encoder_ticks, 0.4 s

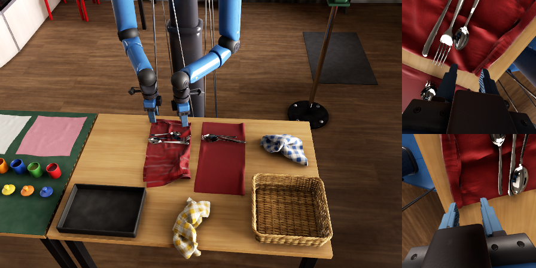R joints -27 -18 108 0 -90 -63, 299 -105 56, 0 0 -100, 100 0 0, 41. L joints -36 -9 102 0 -93 -36, 324 39 65, 0 0 -100, -95 -31 0, 41. Torso joints 786. Base. Camera 1457 268 1156, -69 -9 -72, -10 99 -3
1741,1849,3279,2046,1019,1332,41,1641,1949,3212,2049,985,1634,41,786,0,0,2048

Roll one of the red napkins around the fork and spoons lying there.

1713,1859,3244,2048,1045,1359,41,1631,1931,3187,2049,1027,1438,41,786,0,0,2048
